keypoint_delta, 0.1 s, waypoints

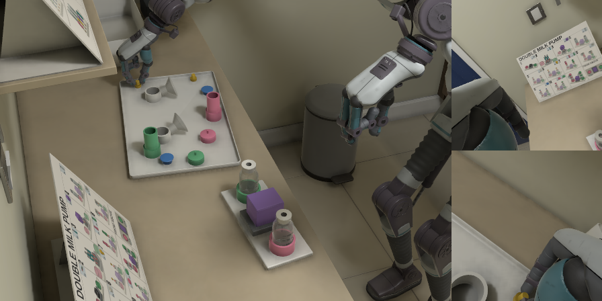R -291 1182 1791, 1 100 0, -97 1 -26, 0, tips 21 45 153, 24 73 155, 9 56 79. L 249 800 1023, 0 100 0, 87 0 50, 18, tips 22 -31 153, 23 -85 154, 8 -54 93. Base. Camera 1213, -1 64 77, 100 1 0

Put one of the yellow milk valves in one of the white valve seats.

R501494498t501507498i501492497m500500500 L498495501498500498506500502t500500501i500500501m500501501 B500500500
